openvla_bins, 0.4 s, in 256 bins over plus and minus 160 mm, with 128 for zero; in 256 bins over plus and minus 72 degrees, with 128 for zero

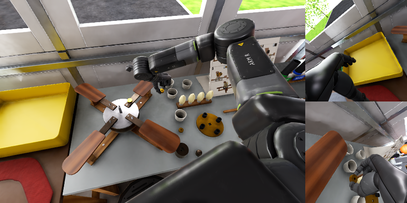R 47 -61 706, 20 70 69, 57 -65 50, 8, tips 15 31 124, 15 63 125, 7 45 63, -10 42 56, -22 42 51. L -523 66 348, 0 61 79, 47 70 -54, 96, tips 15 12 123, 21 -106 124, 4 -106 125, -13 -107 122, -28 -104 102. Base. Head -28 52. Camera 643, 0 -61 -79

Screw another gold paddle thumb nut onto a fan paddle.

49 136 94 128 116 114 0 128 128 128 128 128 128 128 128 128 128 128 128 128 128 128 127 128 128 128 128 128 255 128 128 128 128 128 128 128 128 128 128 128 128 128 128 128 128 128 128 128 128
